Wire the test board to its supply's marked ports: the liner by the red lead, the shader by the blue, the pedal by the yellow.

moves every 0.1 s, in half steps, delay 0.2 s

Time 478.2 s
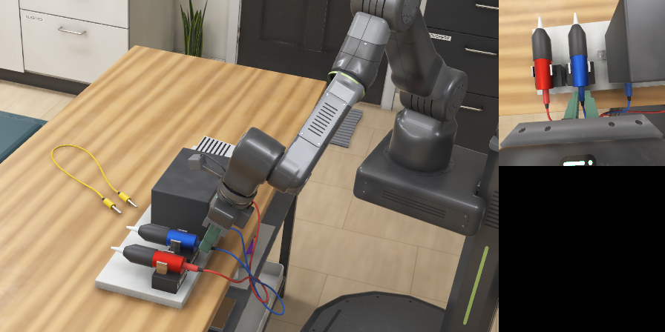C532 R492728543467594509528501596010e566616584

hold
hold
hold
R501498502500500500518
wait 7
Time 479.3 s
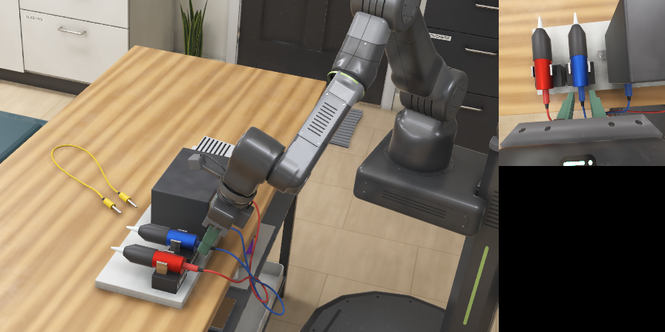C532 R492728543467594509528500596028e566616584

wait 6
R517478497
R532456495500496500504
R523428508500480500500
R502414527501462502500
R474420543500450500500
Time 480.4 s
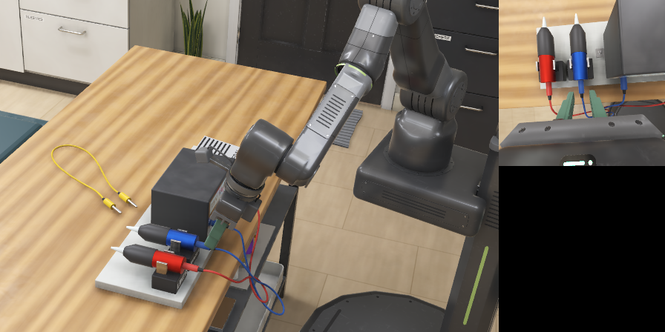C532 R496717543466594506519500598032e570610588

R457438550500444500500
R450454550500440500500
R455462549500440500500
R458470547501440502500
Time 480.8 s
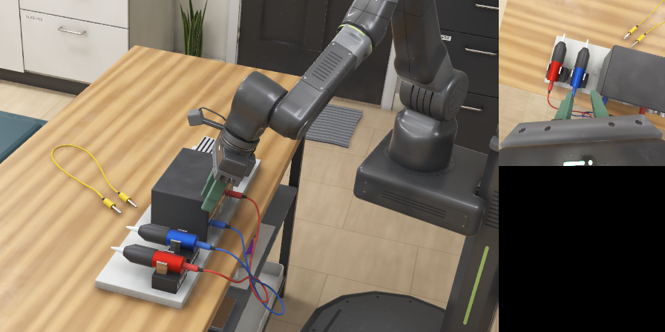C532 R488706552466594493482501598032e571601601

R460478544501438502500
R464486542502438499500
R466492541502440499500
R467496540500440500500
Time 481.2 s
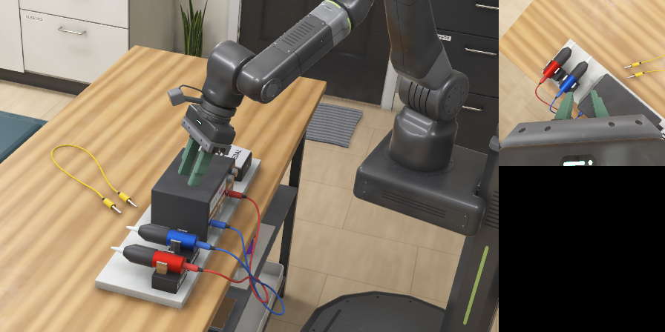C532 R480701561472594480442500581032e567599610

R467498540500438500500
R467498540501438502500
R469500539501440502500
R470500540500440500500
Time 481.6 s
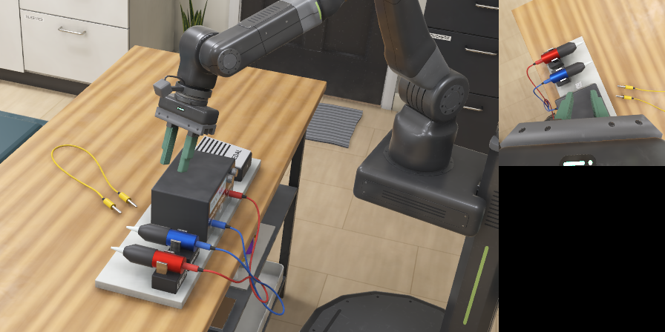C532 R472701569484594470412500548032e559601615

R469504543500440500500
R468508544500438500500
R466514545500438500500
R463524549500440500500
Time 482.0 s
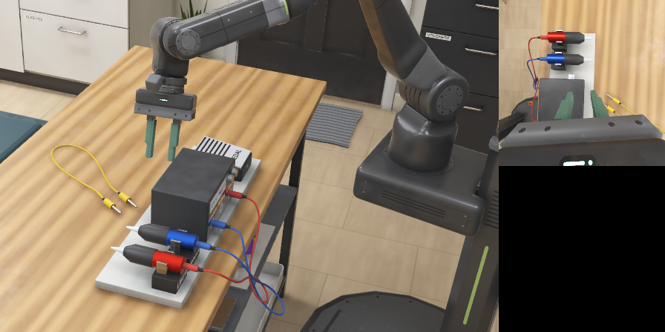C532 R465702578498594466400500505032e549607618

R463536552500440500500
R460552558500440500500
R456568560500442500500
R456582560498448501500
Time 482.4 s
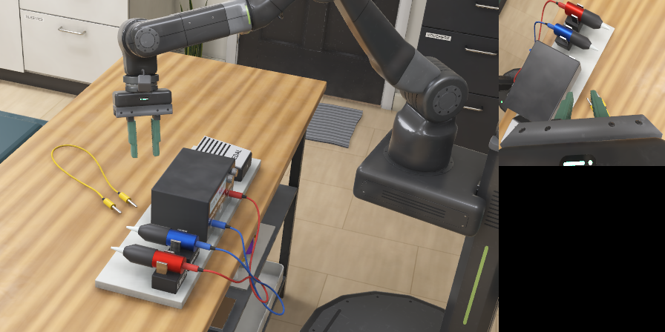C532 R455712591515594469410501457032e535620621

R459584556499456503500
R469570543501472502500
R481550527501488502500
R493526511
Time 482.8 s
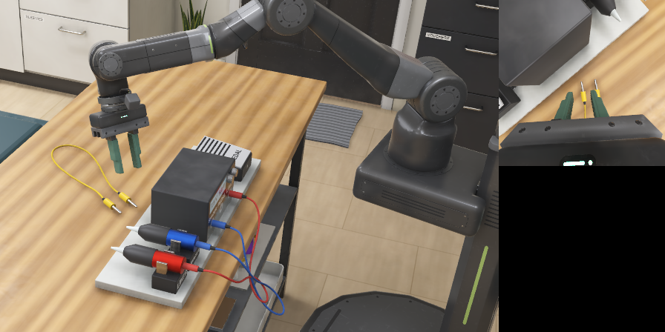C532 R447728601523594474425500434032e522639623

R500506504500500500500
R503498501
hold
R502502499500500500497
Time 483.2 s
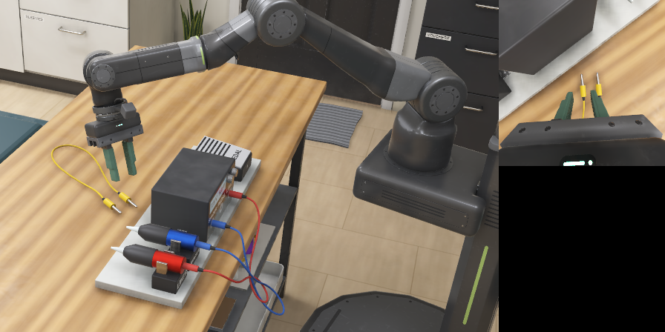C532 R446731602523594474425500434032e520642624

R502516499
R501532497501500502500
R499542498
R502546499
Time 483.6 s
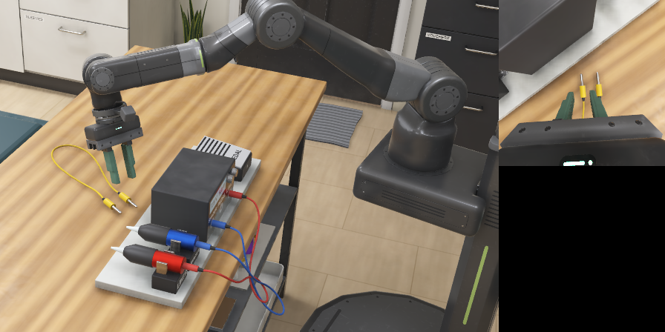C532 R446734601523594475425500433029e519644623

R503540501
R503526501
R503512501
hold
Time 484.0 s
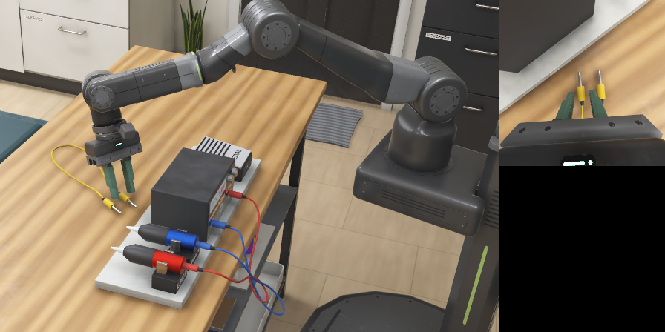C532 R446743601523594475425500433029e518648622

hold
R503496501498500501471
hold
R503498501500500500500
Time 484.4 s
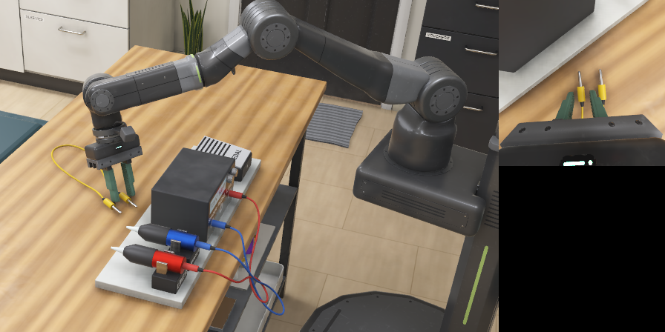C532 R446743601522594474425500434025e518648623

hold
R503498501
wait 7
R501472502
R500444504
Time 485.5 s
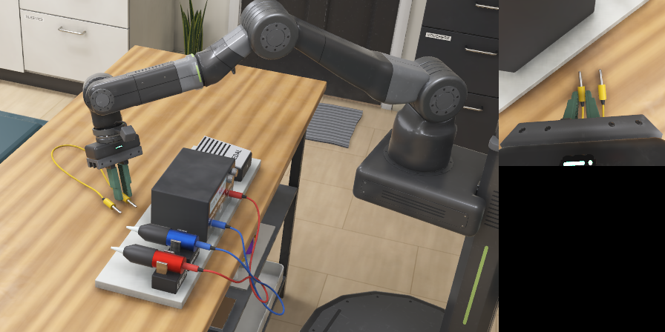C532 R446743601523594475425500433012e518648623

R502412508500504500500
R510394510500512500500
R528384509500524500500
R548388507500536500500
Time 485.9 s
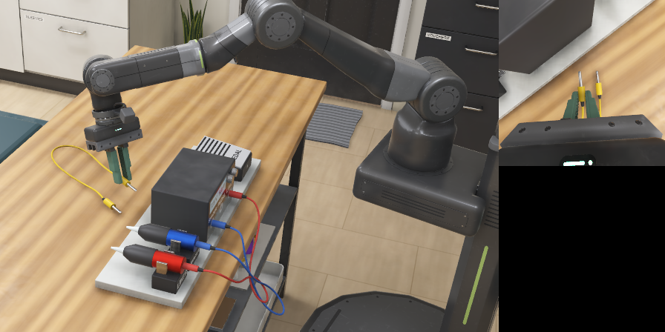C532 R446727603521594474423500437012e521639624

R564402507500548500500
R572420509500556500500
R577440509500558500500
R578456511499558498500
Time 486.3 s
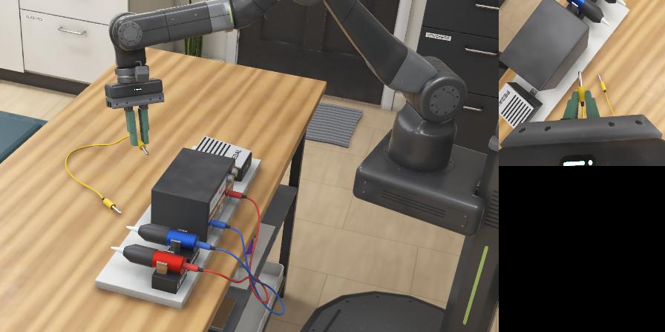C532 R458707604511594468406499466012e538614629

R577472513501558497500
R576484516502558499500
R579494517500558500500
R580500519500558500500
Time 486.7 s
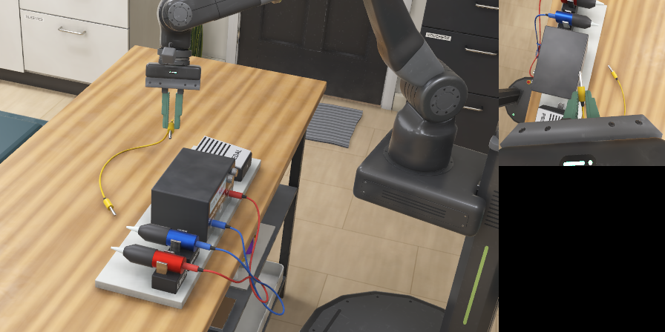C532 R474700607497594466400500509012e557598633

R580504519500558500500
R578504520500558500500
R578504520500558500500
R578504520502558499500
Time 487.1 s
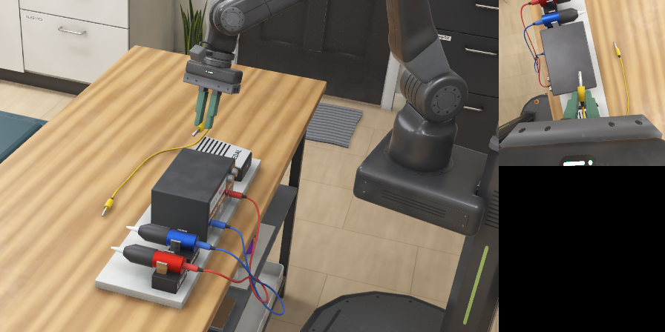C532 R491701611483594470413500550012e574588635

R579506521501558497500
R580506523499558498500
R580506523500558500500
R581506520500560500500
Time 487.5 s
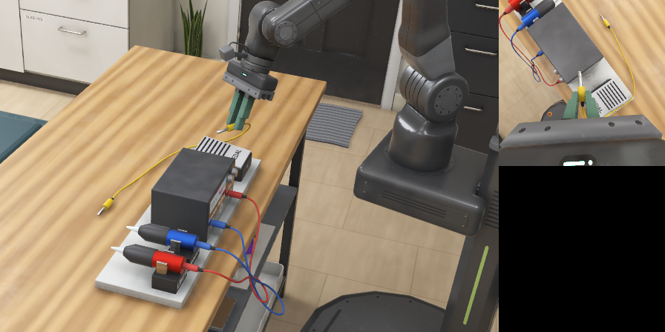C532 R507703615473594480442500581012e589583637

R581510520500560500500
R576516521500558500500
R569532520499558498500
R560550516497556499500
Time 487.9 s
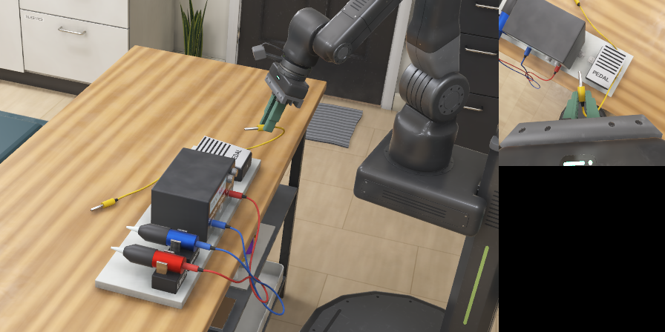C532 R524705619467594494481499598012e602581640

R540560509498546501500
R521564504500532500500
R511566503499524498500
R504564502497522499500
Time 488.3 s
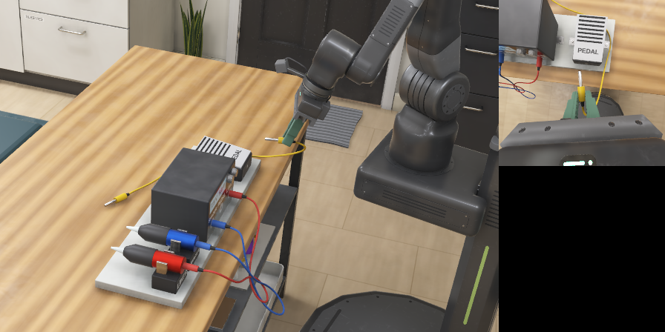C532 R533718621467594506515499599012e595582634

R490562506498518501500
R477562509498514501500
R470550513497508499500
R468530512
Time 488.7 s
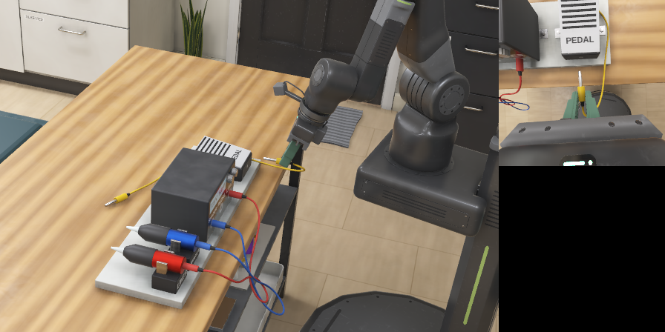C532 R530732623468594510527499596012e575589629

R477512509
hold
R498498501
hold
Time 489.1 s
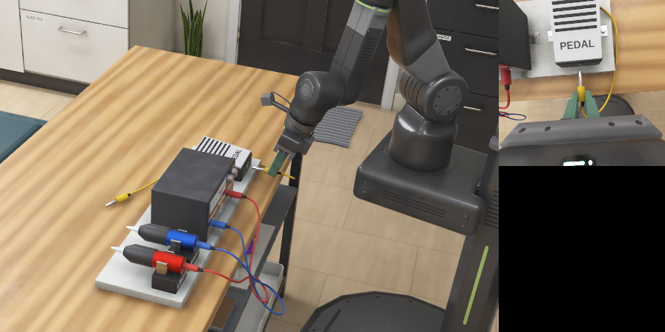C532 R527735624468594509528500596012e567592630

R499500503500502500500
R494500506501502502500
R487500505501502502500
R483500507
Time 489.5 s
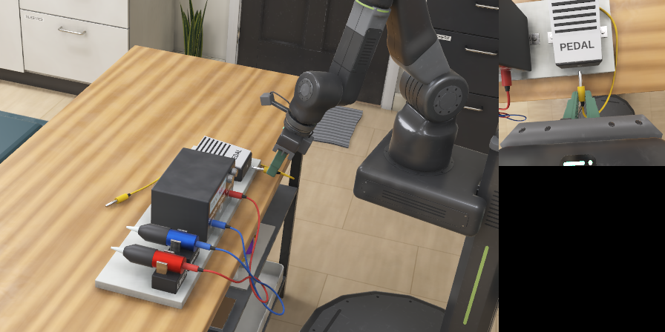C532 R525735624467594510529500596012e567593630

R482500508
R482498508
R481498507
R482498508
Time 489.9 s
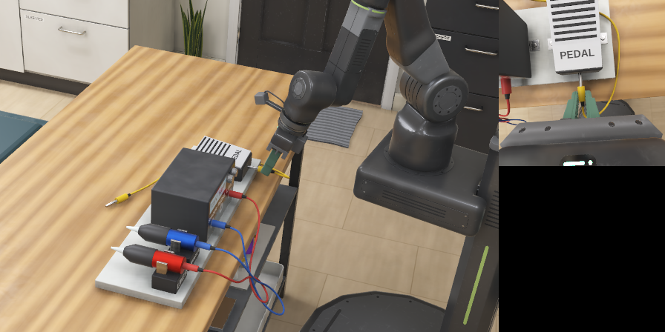C532 R522735625468594509529500596012e565593631

R479498508
R477498509
R477498509
R473498509
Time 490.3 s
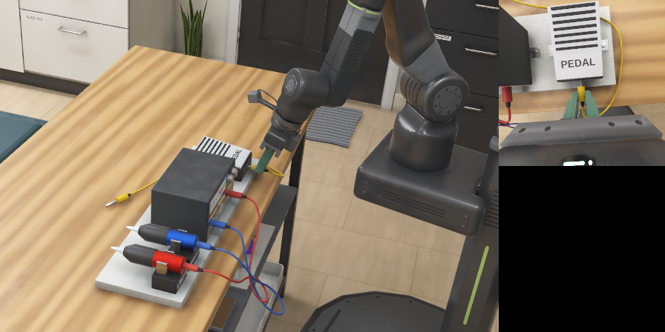C532 R519735626468594509528500596012e564594630

R474498511
R482498508
R483498507
hold
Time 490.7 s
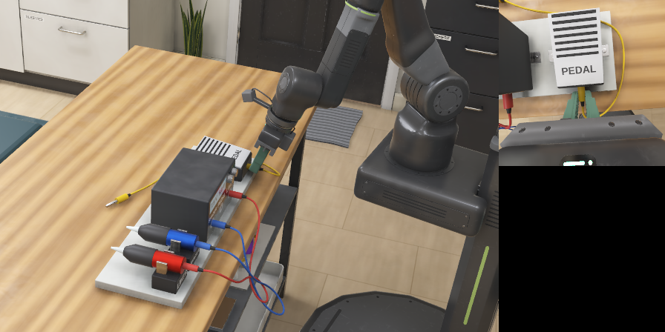C532 R517735627469594509528501596012e563594630

hold
R495498503
R504498500
R507498500
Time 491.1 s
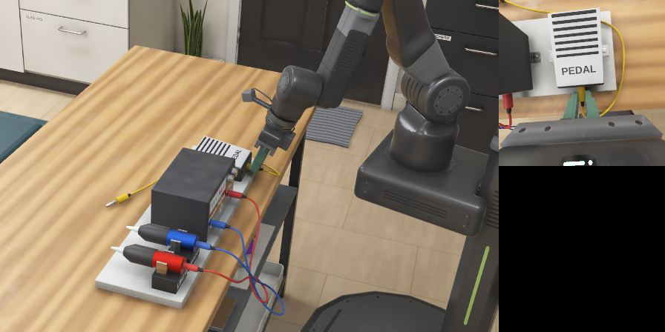C532 R517735627468594509529500596012e563594630

hold
hold
R503498501
hold
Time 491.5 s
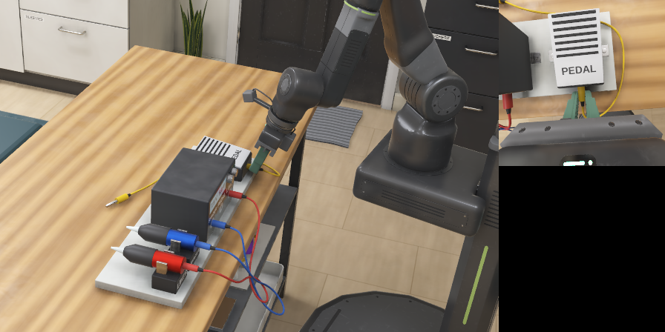C532 R517735627468594510529500596012e563594631

hold
hold
R503498501
hold
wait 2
